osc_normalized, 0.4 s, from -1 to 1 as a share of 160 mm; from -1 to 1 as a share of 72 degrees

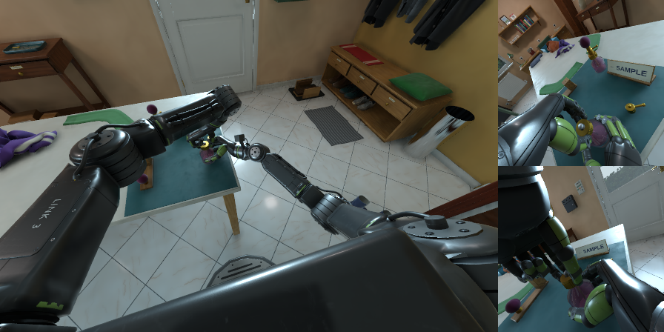R 561 24 42, 0 92 -40, 100 3 7, 45, tips 15 15 124, 21 74 125, 4 76 125, -12 76 121, -28 71 109. L 560 18 95, 2 1 -100, -32 -95 -1, 27, tips 15 -25 125, 24 -66 126, 7 -67 126, -10 -40 66, -22 -39 60. Base. Camera 92 -21 568, 56 -16 -81, -28 -96 0

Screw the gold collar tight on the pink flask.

[0.000, 0.000, 0.000, 0.000, 0.000, 0.000, 0.36, 0.000, 0.000, 0.000, 0.000, 0.000, 0.000, 0.000, 0.000, 0.000, 0.000, 0.000, 0.000, 0.000, 0.000, 0.000, -0.003, -0.001, -0.004, 0.000, 0.001, -0.056, 0.76, 0.007, -0.046, -0.014, -0.004, 0.028, -0.008, -0.005, 0.016, -0.009, 0.000, 0.000, -0.026, 0.007, -0.004, -0.025, 0.000, 0.000, 0.000]
